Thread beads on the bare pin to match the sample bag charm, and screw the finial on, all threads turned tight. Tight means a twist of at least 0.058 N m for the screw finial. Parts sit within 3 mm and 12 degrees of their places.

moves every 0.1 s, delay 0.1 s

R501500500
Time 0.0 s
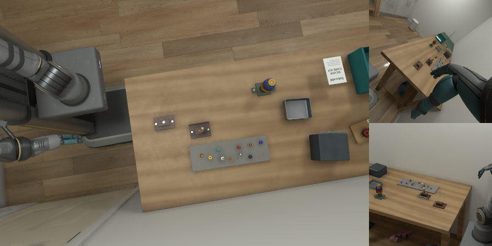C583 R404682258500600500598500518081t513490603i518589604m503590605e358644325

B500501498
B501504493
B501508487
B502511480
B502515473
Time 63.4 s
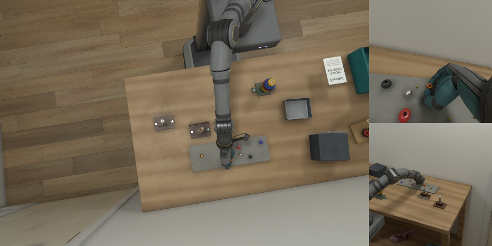C583 R550750240543589485467500405005t514526590i515550592m505536562e531676343

Rm500500497
Rt501505499i501494498m500500497
Rt500505499
Rm500500497
Rt500506498i501494497
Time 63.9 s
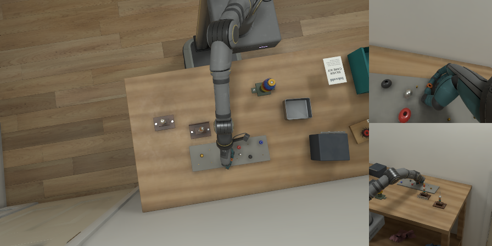C583 R550750240543589485467500406003t515527590i516549591m506536558e531676343

Rm500500497
hold
R500496500
R500489500t501506498m500501498
R498479501500501500500
R495467503500502500500
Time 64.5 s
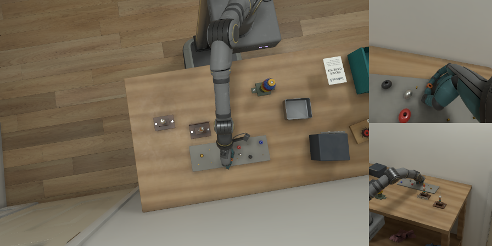C583 R550749240543589485467500406003t514527590i515549591m506537554e531675343

R487458507500503500500
R477451512500504500500
R467452518500504500500
R460455523500504500500
R455461526500504500500e483483533
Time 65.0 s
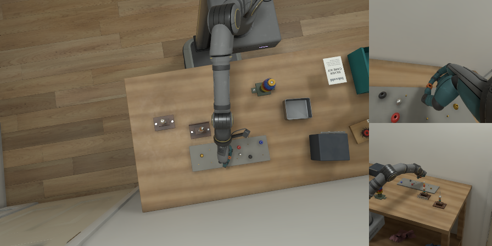C583 R543731244542589483463500407004t515527590i515549591m506537553e530665352

R451466527500505500500e482487533
R448471528500505500500
R447475529500505500500
R446479530501504500500
R445483530501504500500
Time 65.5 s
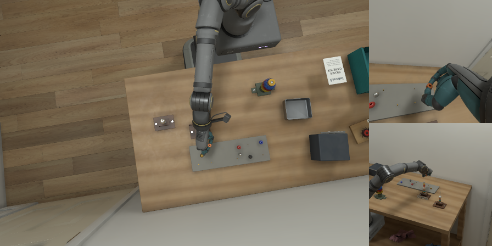C583 R521716256541589479456499410004t515527590i515549591m506537553e522659366

R444486531500504500500
R444490531500505500500
R443493531500505500500
R443498531500505500500
R445504530500504500500
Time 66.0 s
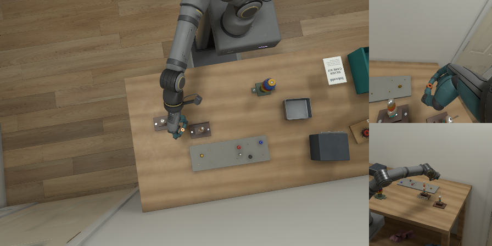C583 R496710270539589477450499414004t515527590i515549591m506537553e516659377

R450513528500504500500
R461518522500504500500
R476520513
R489515506500502501500
hold
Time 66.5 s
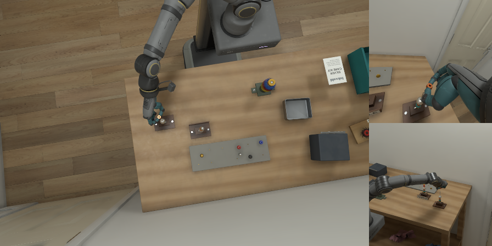C583 R476715281538589474445499417004t515527590i515549591m506537553e510663383

R499503500
hold
hold
R501500499
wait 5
R503501498
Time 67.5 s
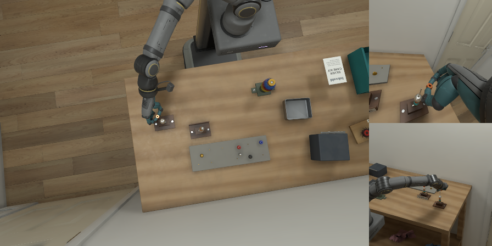C583 R475717282537589474444499417004t515527590i515549591m506537553e510664384

R506503496
R508504495
R507504495
R505504496
R503505497
